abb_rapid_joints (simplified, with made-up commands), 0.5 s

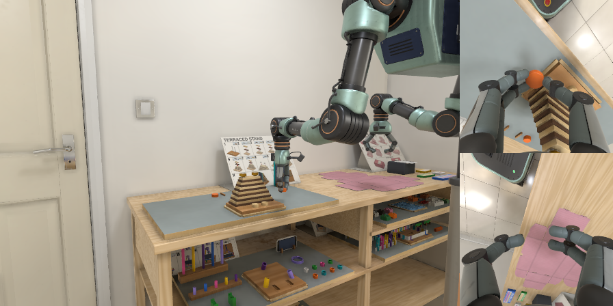R joints 4 -2 111 -2 -115 -31, 422 -230 191, 0 0 -100, 87 50 0, 35, tips 0 -26 130, 12 26 131, -12 25 131. L joints -4 12 99 12 -95 -41, 395 298 87, 0 0 -100, -74 68 0, 19, tips 0 18 144, 12 -19 146, -12 -18 146. Torso joints 870. Base. Camera -496 835 326, 93 -34 -10, -34 -94 -2
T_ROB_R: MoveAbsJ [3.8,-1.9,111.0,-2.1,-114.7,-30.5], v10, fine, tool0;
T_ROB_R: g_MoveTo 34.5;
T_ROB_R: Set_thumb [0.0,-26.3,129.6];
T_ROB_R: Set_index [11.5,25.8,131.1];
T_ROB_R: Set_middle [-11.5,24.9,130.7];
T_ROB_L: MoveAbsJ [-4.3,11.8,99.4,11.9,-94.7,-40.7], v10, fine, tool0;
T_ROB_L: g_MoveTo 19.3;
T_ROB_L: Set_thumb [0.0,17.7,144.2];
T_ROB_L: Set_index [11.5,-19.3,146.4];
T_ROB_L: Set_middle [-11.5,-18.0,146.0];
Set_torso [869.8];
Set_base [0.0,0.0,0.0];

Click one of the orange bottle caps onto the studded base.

T_ROB_R: MoveAbsJ [3.8,-1.9,110.9,-2.1,-114.7,-30.5], v10, fine, tool0;
T_ROB_R: g_MoveTo 34.6;
T_ROB_R: Set_thumb [0.0,-26.2,129.6];
T_ROB_R: Set_index [11.5,25.3,131.0];
T_ROB_R: Set_middle [-11.5,24.9,130.6];
T_ROB_L: MoveAbsJ [-8.9,28.4,104.7,28.0,-94.3,-78.5], v200, fine, tool0;
T_ROB_L: g_MoveTo 4.7;
T_ROB_L: Set_thumb [0.0,-7.7,130.8];
T_ROB_L: Set_index [11.5,3.3,137.3];
T_ROB_L: Set_middle [-11.5,2.8,136.9];
